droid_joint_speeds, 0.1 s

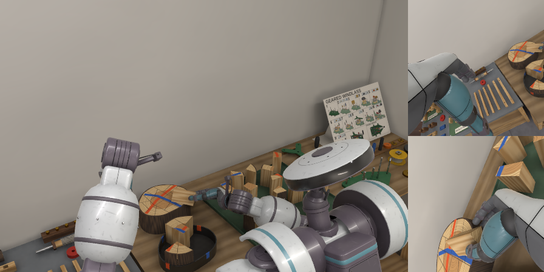R joints 57 23 -47 118 -2 -75 150, 755 40 122, 66 71 -25, 56 -69 -46, 50, tips 21 23 153, 30 93 155, 6 93 154. L joints 107 94 -30 122 100 -101 31, 433 476 515, 0 0 -100, -100 0 0, 119, tips 21 14 152, 30 -130 154, 6 -130 154. Torso joints 459. Base. Camera -607 812 1368, 73 -44 -52, -52 -85 -1

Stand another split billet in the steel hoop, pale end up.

[0.09, 0.06, -0.11, 0.00, 0.02, -0.01, 0.12, 0.58, 0.000, 0.000, 0.000, 0.000, 0.000, 0.000, 0.000, 0.000, 0.000, 0.00, -0.01, 0.00, 0.00, 0.00, -0.01, 0.00, 0.00, 0.000, 0.000, 0.000, 0.000, 0.000, 0.000, 0.000, 0.000, 0.000, 0.000, 0.000, 0.000, 0.00]
